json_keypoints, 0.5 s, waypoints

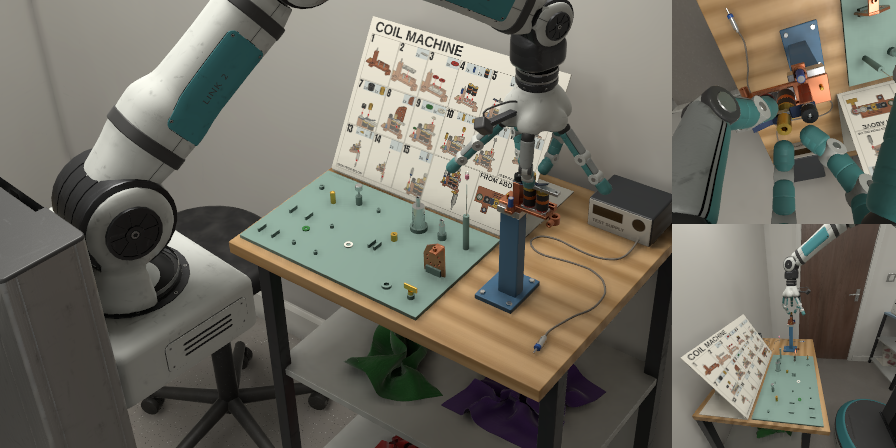R 673 -143 248, 1 0 -100, 90 44 1, 28, tips 0 -22 147, 112 -36 130, 13 18 146, -13 18 147, -111 -36 131. Base. Camera -444 -944 1162, 54 60 -59, 71 -70 -6
{"arm": {"points": [671.9, -143.5, 368.1, 651.0, -153.5, 248.0, 694.1, -132.5, 248.3], "thumb": [0.0, -21.6, 146.6], "index": [111.8, -36.3, 130.0], "middle": [12.6, 17.8, 146.2], "ring": [-13.3, 18.1, 147.0], "little": [-110.8, -35.9, 131.2]}, "base": [0.0, 0.0, 0.000]}

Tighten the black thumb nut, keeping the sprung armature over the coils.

{"arm": {"points": [671.5, -137.2, 378.8, 651.0, -148.1, 258.6, 693.1, -125.3, 258.9], "thumb": [0.0, -21.8, 145.9], "index": [113.6, -36.7, 129.2], "middle": [12.6, 18.0, 146.2], "ring": [-13.3, 17.9, 147.0], "little": [-112.6, -36.4, 129.3]}}
